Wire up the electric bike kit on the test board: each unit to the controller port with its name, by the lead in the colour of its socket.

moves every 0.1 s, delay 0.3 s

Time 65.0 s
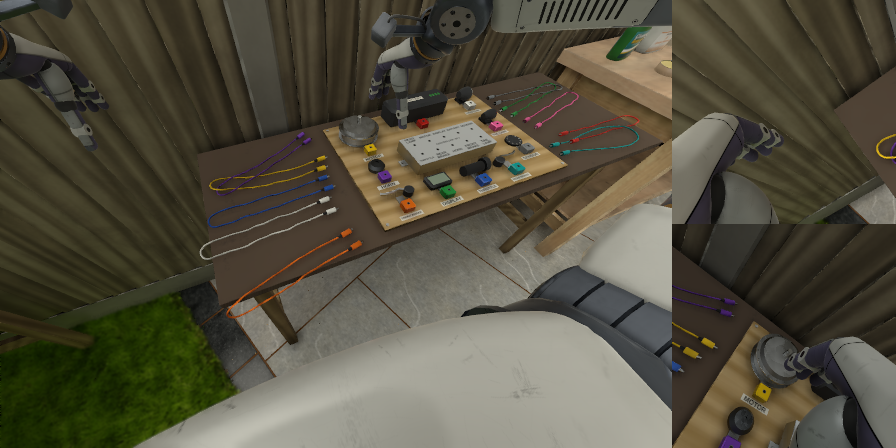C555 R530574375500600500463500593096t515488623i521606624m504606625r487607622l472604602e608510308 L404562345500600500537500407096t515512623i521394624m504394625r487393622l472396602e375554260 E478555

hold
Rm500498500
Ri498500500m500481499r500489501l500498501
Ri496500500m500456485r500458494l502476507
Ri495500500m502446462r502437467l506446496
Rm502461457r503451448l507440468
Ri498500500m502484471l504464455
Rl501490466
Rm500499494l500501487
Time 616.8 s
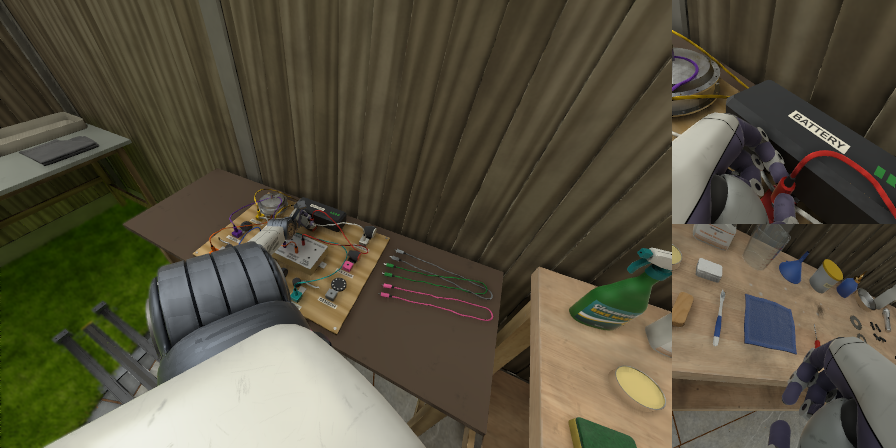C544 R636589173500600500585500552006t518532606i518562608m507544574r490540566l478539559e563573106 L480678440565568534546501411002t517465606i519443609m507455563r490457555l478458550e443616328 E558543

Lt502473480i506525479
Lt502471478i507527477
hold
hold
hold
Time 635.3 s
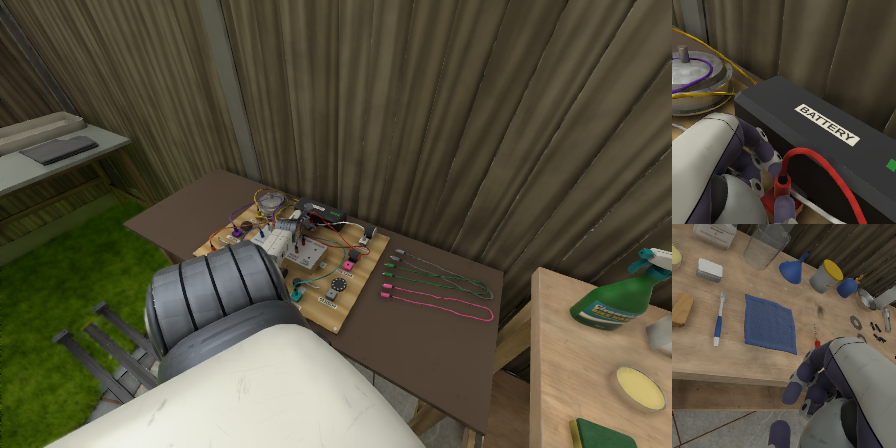C544 R636589173500600500585500552006t518532606i518562608m507544574r490540566l478539559e563573105 L479680440555574538552504415002t516466606i519443609m507456564r490457557l478459551e452624322 E558543

hold
hold
L500499500t501498499i501502499
L500500500t499500500i500501500
Lt500502500i500498500
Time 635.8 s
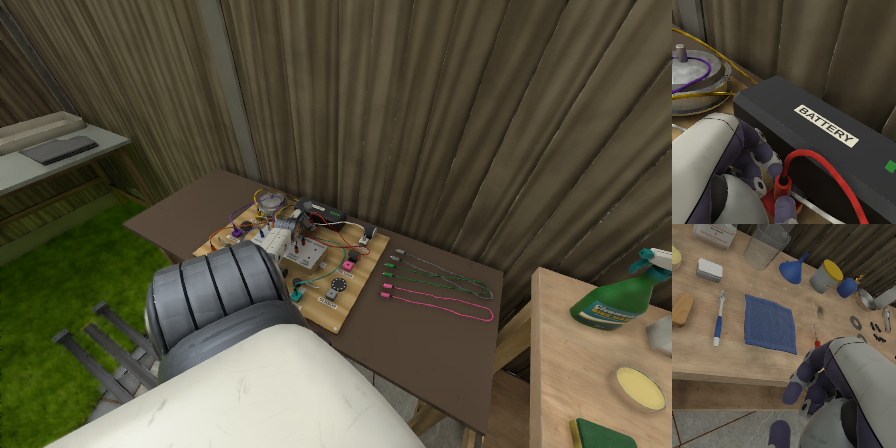C544 R636589173500600500585500552006t518532606i518562608m507544574r490540566l478539559e563573105 L479680440556574537552503414002t516466607i518443609m507456567r490458560l478459554e451623322 E558543

Lt500505500i499496499
hold
Lt500501500i499496500m500500501r500500501l500500501
L499499500499502501500t501498500i500498500m500501503r500500502l501501502
L499497500497506501500m500501505r500500503l501502503
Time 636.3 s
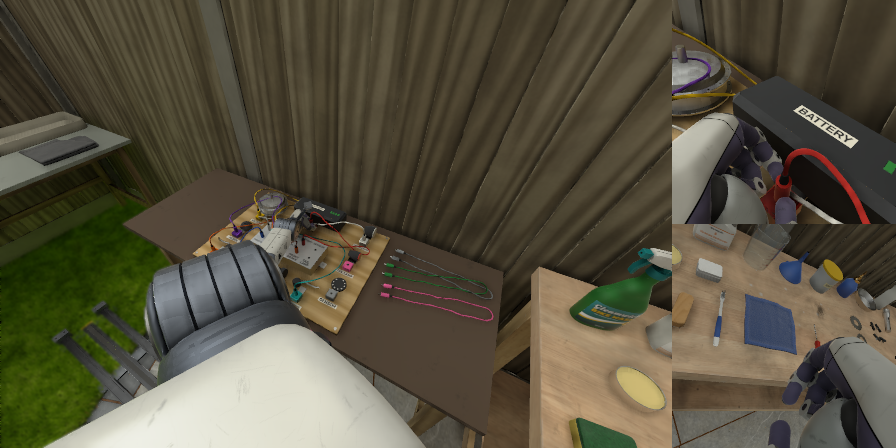C544 R636589173500600500585500552006t518532606i518562608m507544574r490540566l478539559e563573106 L479680440556574537552503414006t516469607i518440609m507456568r490458560l478459554e451623323 E558543

L499495501496508501500t501499499i500500499l501501503
L499496501497509501500m500500503r500500502l500500502
L500498500498506501500t501500500r500500502l500500502
L500499500
Lr500501501
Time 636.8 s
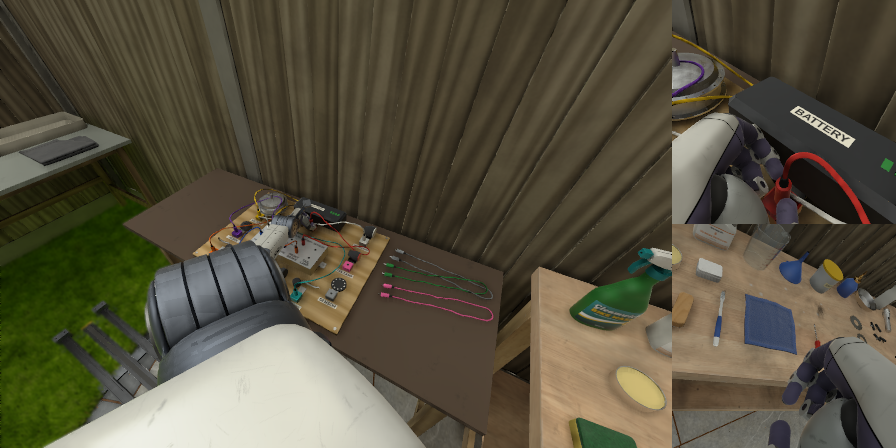C544 R636589173500600500585500552006t518532606i518562608m507544574r490540566l478539559e563573106 L479679440558576531546501411007t517469607i518437608m507457572r490459563l479461557e447619326 E558543

Lr500501501
hold
hold
Lt500495500i500505500m500500501r500500501
hold
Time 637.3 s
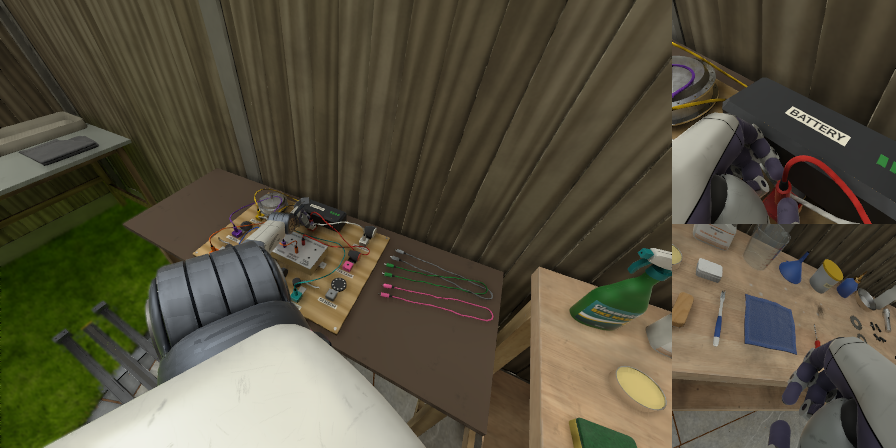C544 R636589173500600500585500552006t518532606i518562608m507544574r490540566l478539559e563573106 L479678440558577527541500409007t517469607i518437608m507457573r490459565l478461559e444616328 E558543

Lt500500499i501505500
Li500501500
Lt501491494i502510494m500499498r500500498l500500499
Lt503479488i504519486m500500497r500500497l501500497
Lt504472482i506524480m500500497r500500497
Lt504473482m500500497r500500497l501499497
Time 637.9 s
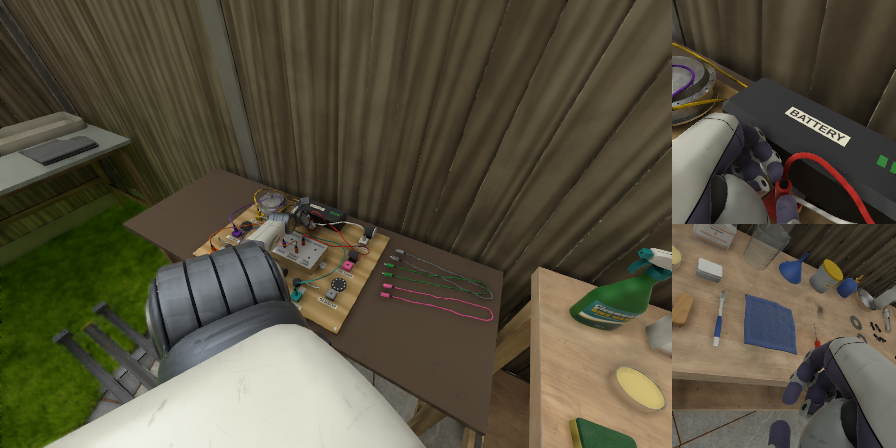C544 R636589173500600500585500552006t518532606i518562608m507544574r490540566l478539559e563573106 L479678440558577527542500409004t517468606i518441608m507457574r490460566l479461559e444616328 E558543

Lt504472480i506526478m500500497r500500497
Lm500500497r500500497l500500498
Lm500500497r500500497l500500498
hold
Li507527477m500500497r500499497l500499498
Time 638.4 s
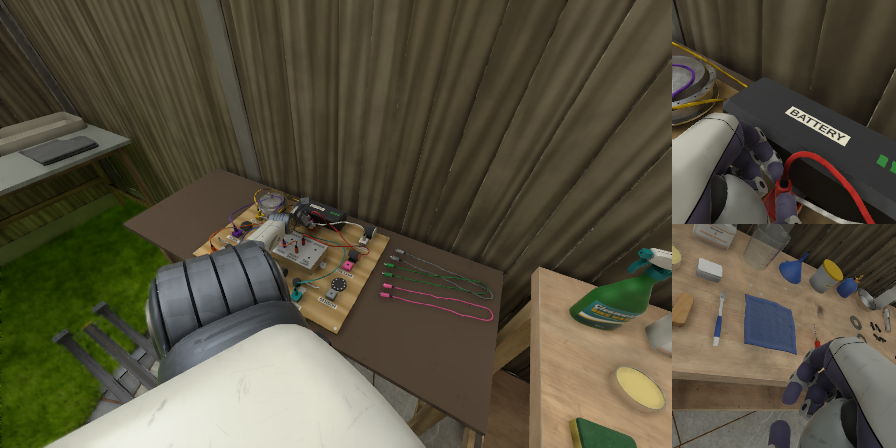C544 R636589173500600500585500552006t518532606i518562608m507544574r490540566l478539559e563573106 L479678440558577527542500409001t518465606i519442608m507456569r490460562l479460555e444616328 E558543

hold
hold
L500502500501500501500m500499498r500499499l500499499
L500504500503500501500
L500506499504498501500
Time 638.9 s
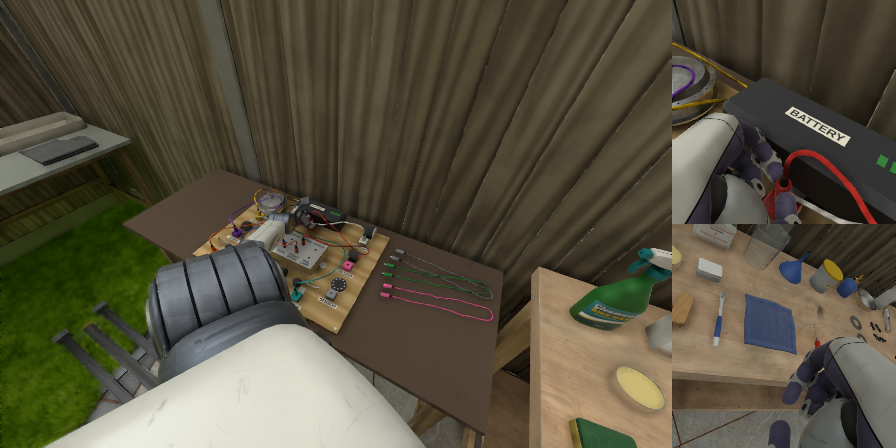C544 R636589173500600500585500552006t518532606i518562608m507544574r490540566l478539559e563573106 L479678440558577527542500409001t518464606i518441608m507456565r490459557l478459552e444616328 E558543

L500508499504494501500m500499499r499499499
L501510499503492501500
L501511499503490501500
L501511499502490501500
L501512498501490501500
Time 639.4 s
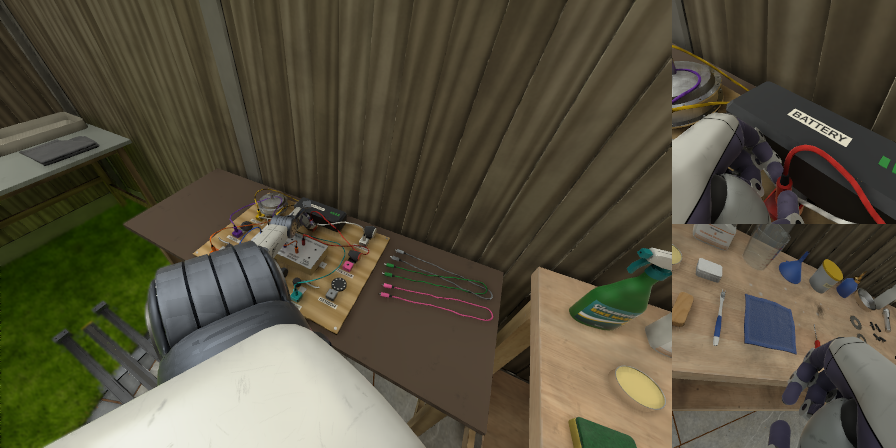C544 R636589173500600500585500552006t518532606i518562608m507544574r490540566l478539559e563573106 L479678440556576534546506411001t520464606i518441608m507455563r490458556l478459551e447619326 E558543

L501510498500493501500
Li507526480
hold
L500509498
hold
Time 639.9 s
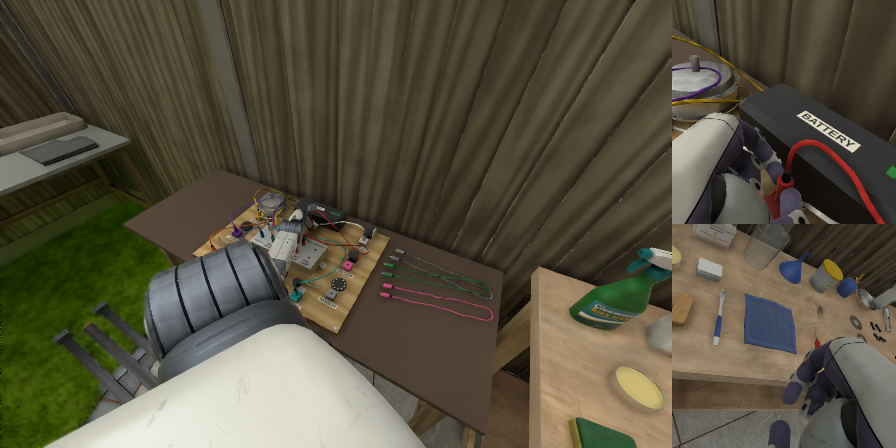C544 R636589173500600500585500552006t518532606i518562608m507544574r490540566l478539559e563573106 L479679441550575544557510419001t523464606i518442607m507455563r490457556l478458551e459628320 E558543

L500510498499500500500
L500511498500501500500t498474479i506527480
L500512498501504501500
L500513498502506501500
L500514498501508501500
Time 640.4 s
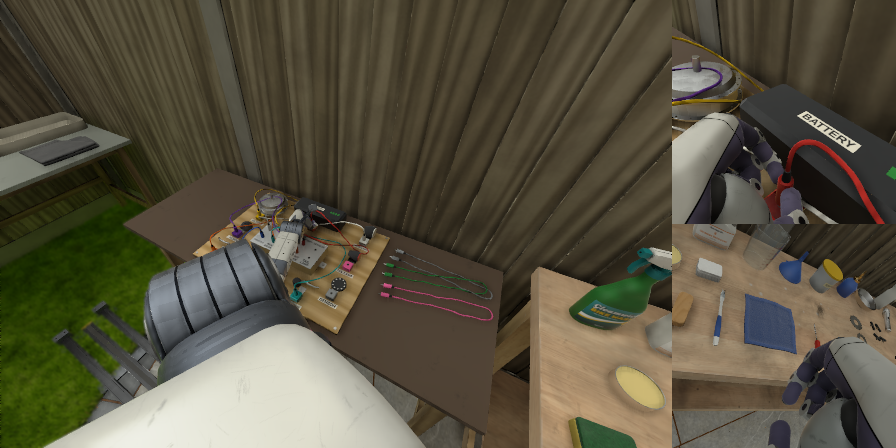C544 R636589173500600500585500552006t518532606i518562608m507544574r490540566l478539559e563573106 L479679441550574545557511419001t523464606i518442607m507455563r490457556l478458551e460628320 E558543

L499515498500509501500
L499515498499509501500
L499515498499509501500
L498515497498507501500
Lt499475480i506526480
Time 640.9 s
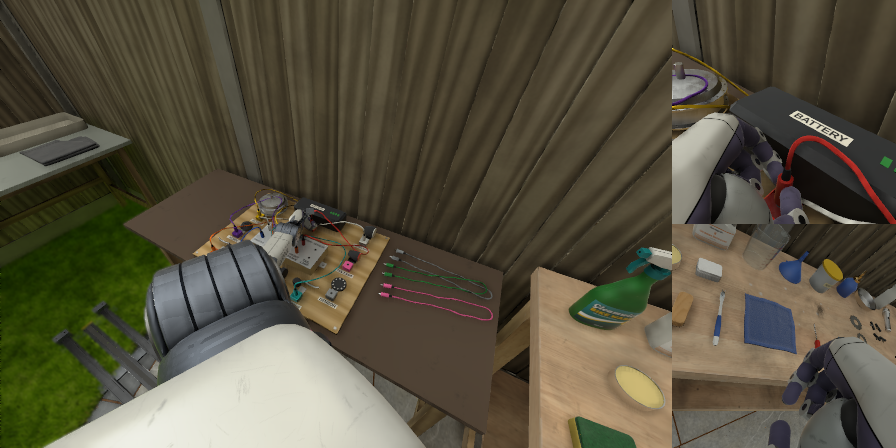C544 R636589173500600500585500552006t518532606i518562608m507544574r490540566l478539559e563573107 L479680441554573542547515413000t523463605i519442607m507455563r490457556l478458551e452624323 E558543

hold
hold
hold
Lt497476482
hold
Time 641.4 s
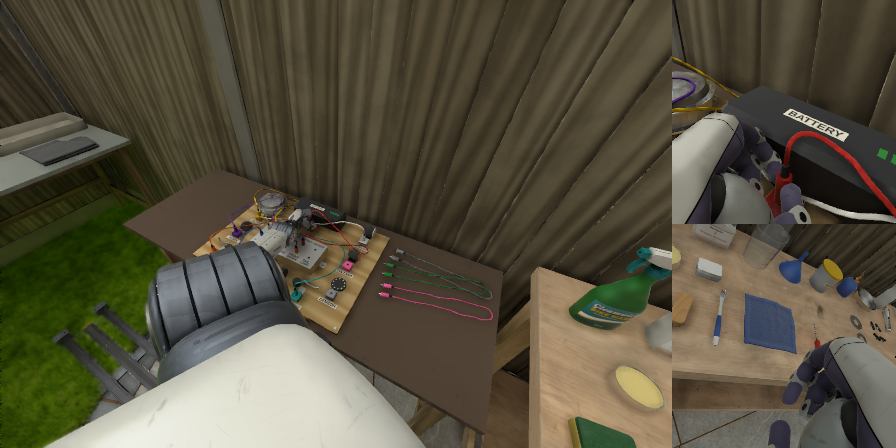C544 R636589173500600500585500552006t518532606i518562608m507544574r490540566l478539559e563573106 L479680441557573538541516410000t525462604i519442607m507455563r490457556l478458551e444617328 E558543

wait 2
L498509496
L499506497497500500500
L499504497496500499500
L499502497
hold
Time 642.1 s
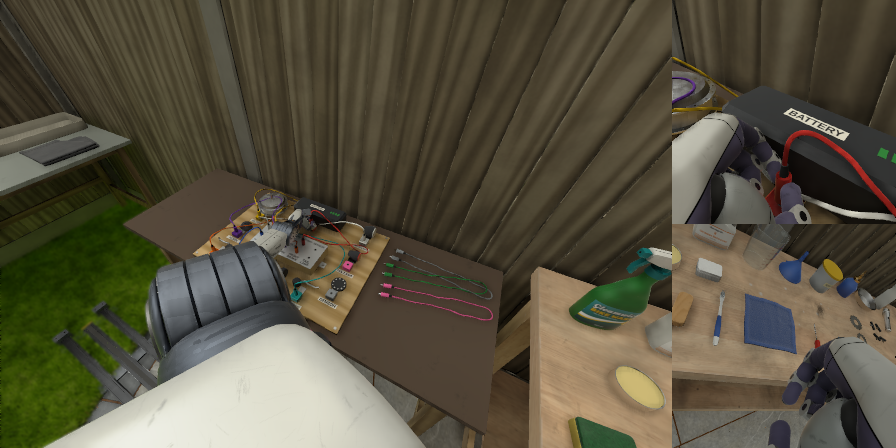C544 R636589173500600500585500552006t518532606i518562608m507544574r490540566l478539559e563573106 L479680441557573538541515410000t525461604i518441607m507455562r490457556l478458551e444617328 E558543

L500502497
hold
hold
hold
hold
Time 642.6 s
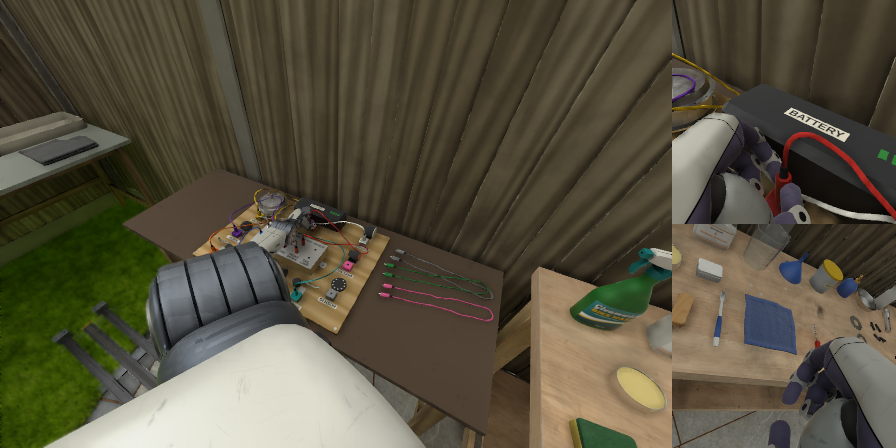C544 R636589173500600500585500552006t518532606i518562608m507544574r490540566l478539559e563573105 L479680440557573536541513410000t524461605i518441607m507455562r490457556l478458551e443616327 E558543

Li507527478
L499502498498500500500t497480485i506525482r500499499l500499499
L499501498497500499500t496484489i505522486m500500499
L499499498496500499500t495488492i504518489m500500498r500499498l500499498
L499499498495500498500t494491495i503514492m500499498r500499498
L499499498t495495497i502510495
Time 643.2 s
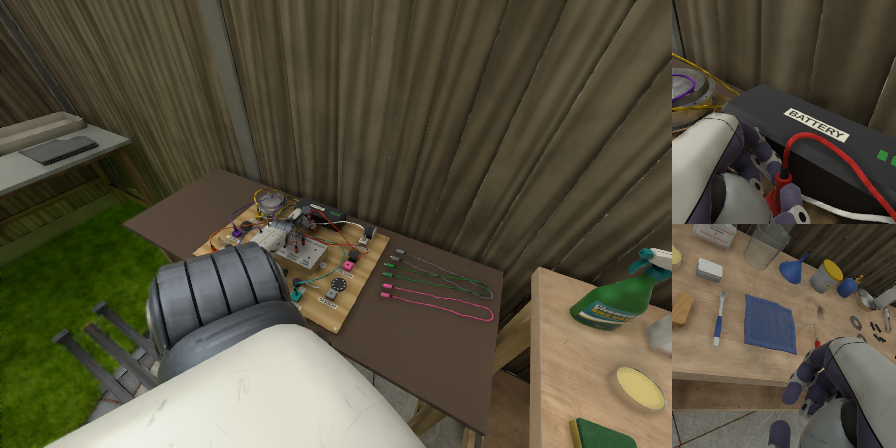C544 R636589173500600500585500552006t518532606i518562608m507544574r490540566l478539559e563573105 L479680440558574535541512409000t524462605i518441607m507455562r490457556l478458551e443616327 E558543

L499499498497500499500t496497498i502508496m500500501r500499500l500500501
L499499499497500499500t497497498i501507497r500500501
L500499500t498497498i501505497l501501501
L500499500t499497498m500501501r500501501l501501501
Lt500498499i501504498m500501502r500501502l501501501
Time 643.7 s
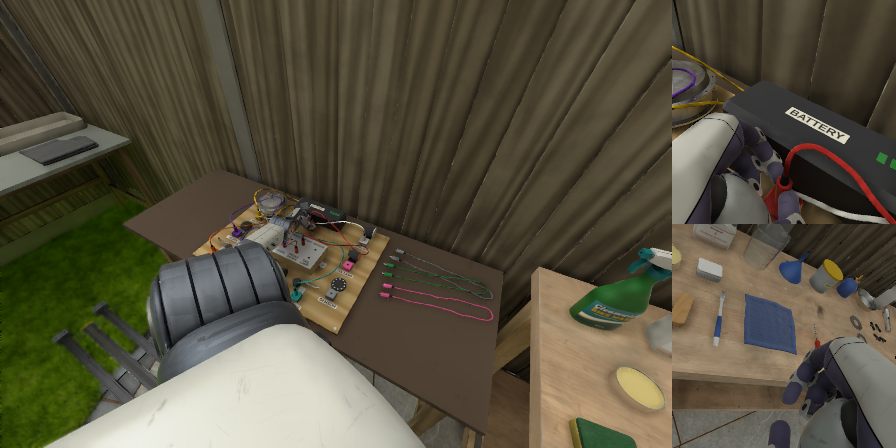C544 R636589173500600500585500552006t518532606i518562608m507544574r490540566l478539559e563573106 L479679440559574531541505409002t520465606i519442608m507454561r490456554l477457550e441613329 E558543

Lm500501503l501501502
L500499500i500503498r500501502
Lm500500502r500501502l501501502
Li500503499m500500502
Lr500500501
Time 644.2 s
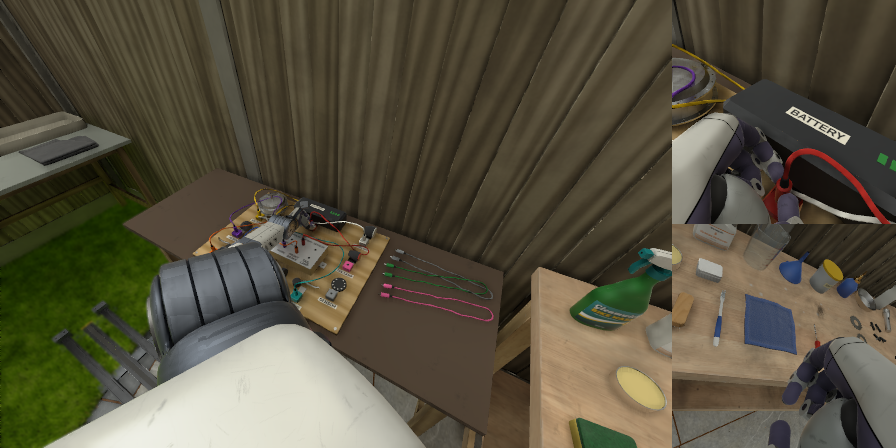C544 R636589173500600500585500552006t518532606i518562608m507544574r490540566l478539559e563573106 L479679439560574530541504409003t519466606i519442608m507456564r490457557l478459552e440613330 E558543

Lt500498499m500500502r500500501l500500501
L500499500
L500498500i500502499l500500501
Lr500500501
hold
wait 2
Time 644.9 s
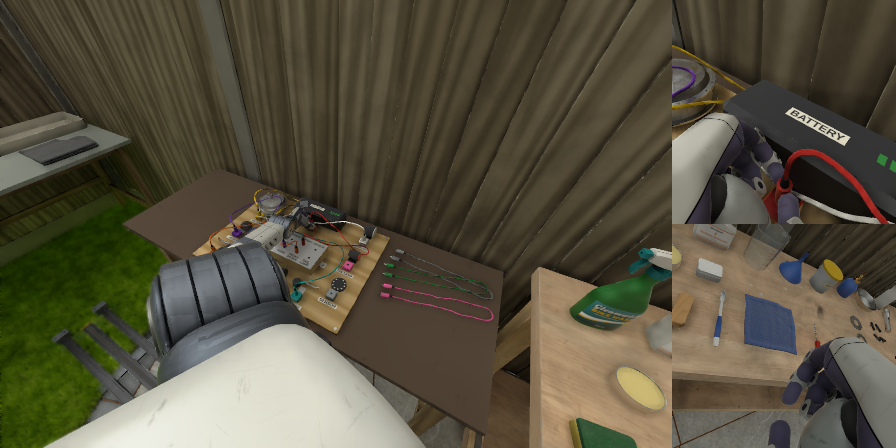C544 R636589173500600500585500552006t518532606i518562608m507544574r490540566l478539559e563573105 L479678439560574530541504409003t519467607i518442608m507456567r490458559l478460554e440613329 E558543

hold
hold
hold
L499498500
hold
hold
L500499499
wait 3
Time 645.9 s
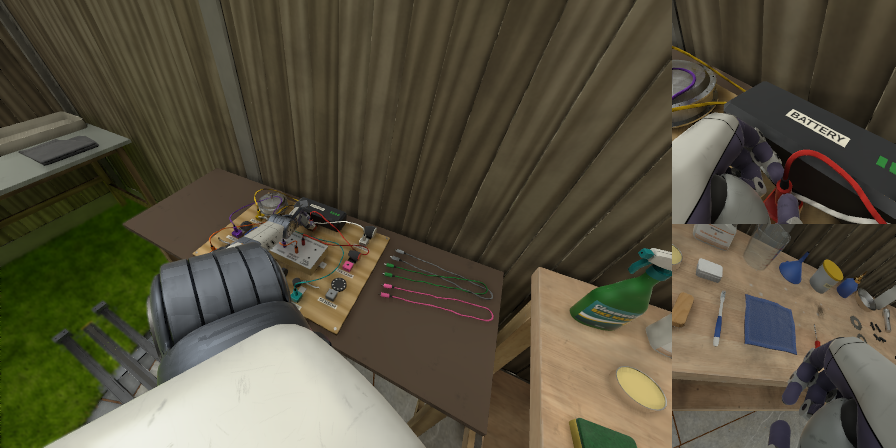C544 R636589173500600500585500552006t518532606i518562608m507544574r490540566l478539559e563573105 L479678440560574530541504409003t519467607i518442608m507456567r490458560l478460554e440612329 E558543

L500501500t501494498i501504498r500500499
L500502500t502494497i501505498m500500498r500500498l500500498
L500502500499499501500m500500497r500499497l500499498
L500502499498499502500l500499498
L501502499496498506500m500500498r499499498l500499498
L501502499494497511500t500495498
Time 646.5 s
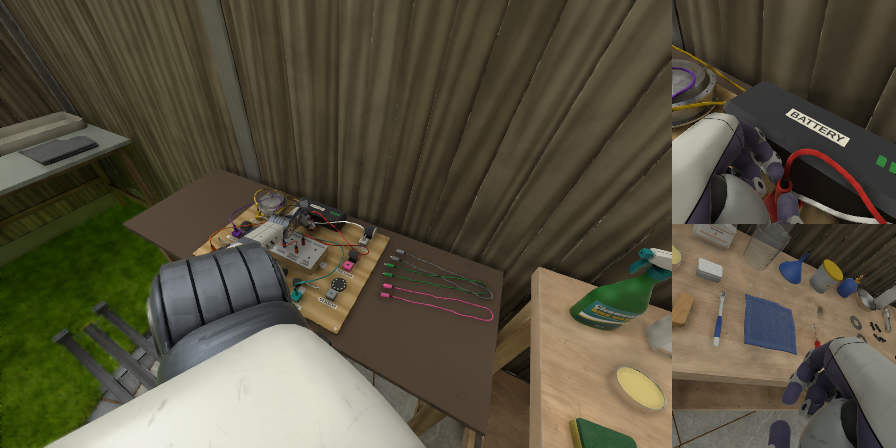C544 R636589173500600500585500552006t518532606i518562608m507544574r490540566l478539559e563573106 L479678440560574530541504409002t519466606i518442608m507456567r490458559l478460554e440612330 E558543

L501502499492495513500
L500501500492494513500
L500501500493495512500
L500501500494497510500
L500501500496498506500
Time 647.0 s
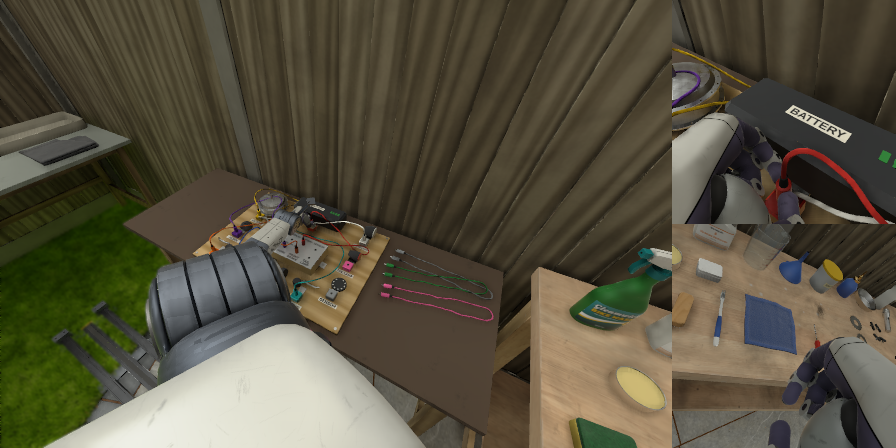C544 R636589173500600500585500552006t518532606i518562608m507544574r490540566l478539559e563573106 L479678440549583527545503411002t520465606i518442608m507456564r490457556l478458551e445616328 E558543

hold
hold
hold
L500502500500499500500t502488494i502512493m500500501r500500501l501501501
L500502500500498500500t503479487i504520486r500501501
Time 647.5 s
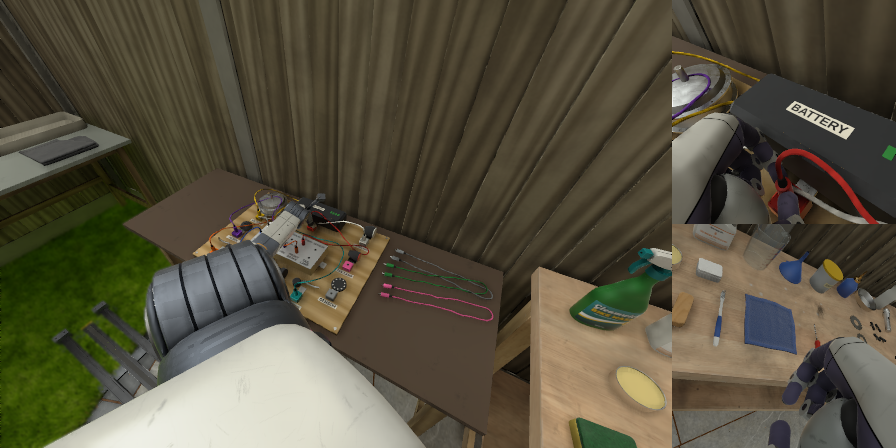C544 R636589173500600500585500552006t518532606i518562608m507544574r490540566l478539559e563573106 L478679439536591522549502413002t520465606i518442609m507456564r489457556l478458551e449617330 E558543

L500503499500497500500t504471479i507526478l501500501
L501503499500497500500m500500499r500500499l500499500
L501504499500496500500i507527478r500499499l500499499
L501506500500495500500
L500507500500493500500i507527477m500499499
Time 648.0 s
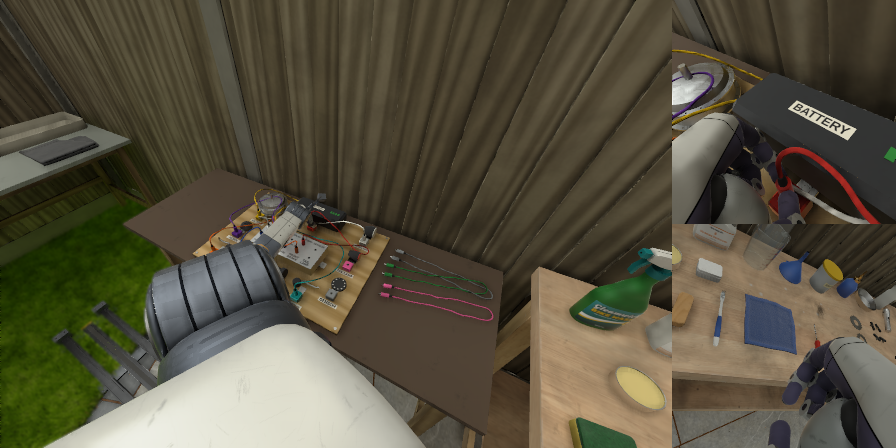C544 R636589173500600500585500552006t518532606i518562608m507544574r490540566l478539559e563573106 L478679439535591524552502414001t520464606i518441608m507456564r490458557l478459552e449618330 E558543

L500508499500492500500
L501509499500491501500
L502510499500491501500
L501510499500493500500
L501509500
